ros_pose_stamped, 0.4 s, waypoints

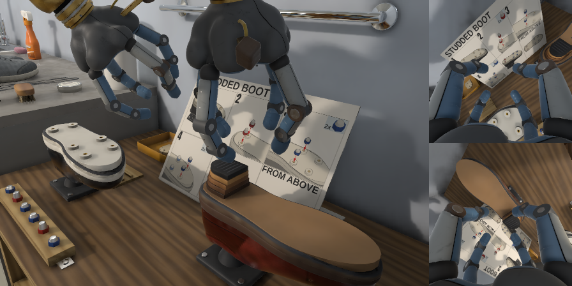R 658 -279 262, 20 -6 -98, 8 100 -5, 77, tips 0 -48 178, 48 0 179, 0 49 179, -48 0 178. L 705 -33 272, 61 -27 -74, -15 -96 23, 80, tips 0 50 179, 49 0 179, 0 -50 179, -50 0 179. Camera 284 -515 434, 72 58 -39, 63 -77 2
right_pose: {position: {x: 0.6580, y: -0.2791, z: 0.2622}, orientation: {x: 0.036, y: 0.994, z: -0.029, w: 0.101}}
right_gripper: {position: 0.0773}
right_thumb: {thumb_x: 0.0000, thumb_y: -0.0481, thumb_z: 0.1784}
right_index: {index_x: 0.0485, index_y: -0.0002, index_z: 0.1791}
right_middle: {middle_x: 0.0002, middle_y: 0.0489, middle_z: 0.1785}
right_ring: {ring_x: -0.0484, ring_y: -0.0005, ring_z: 0.1784}
left_pose: {position: {x: 0.7054, y: -0.0327, z: 0.2725}, orientation: {x: 0.933, y: -0.032, z: 0.332, w: 0.134}}
left_gripper: {position: 0.0798}
left_thumb: {thumb_x: 0.0000, thumb_y: 0.0497, thumb_z: 0.1790}
left_index: {index_x: 0.0495, index_y: 0.0000, index_z: 0.1785}
left_middle: {middle_x: -0.0003, middle_y: -0.0497, middle_z: 0.1788}
left_ring: {ring_x: -0.0496, ring_y: 0.0000, ring_z: 0.1790}

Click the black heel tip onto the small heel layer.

right_pose: {position: {x: 0.6280, y: -0.3761, z: 0.3087}, orientation: {x: 0.040, y: 0.965, z: -0.077, w: 0.247}}
right_gripper: {position: 0.0780}
right_thumb: {thumb_x: 0.0000, thumb_y: -0.0479, thumb_z: 0.1783}
right_index: {index_x: 0.0483, index_y: -0.0002, index_z: 0.1792}
right_middle: {middle_x: 0.0002, middle_y: 0.0498, middle_z: 0.1782}
right_ring: {ring_x: -0.0485, ring_y: -0.0004, ring_z: 0.1785}
left_pose: {position: {x: 0.7058, y: -0.0332, z: 0.2719}, orientation: {x: 0.933, y: -0.032, z: 0.332, w: 0.133}}
left_gripper: {position: 0.0799}
left_index: {index_x: 0.0496, index_y: 0.0000, index_z: 0.1785}
left_middle: {middle_x: -0.0003, middle_y: -0.0496, middle_z: 0.1792}
left_ring: {ring_x: -0.0498, ring_y: 0.0000, ring_z: 0.1792}
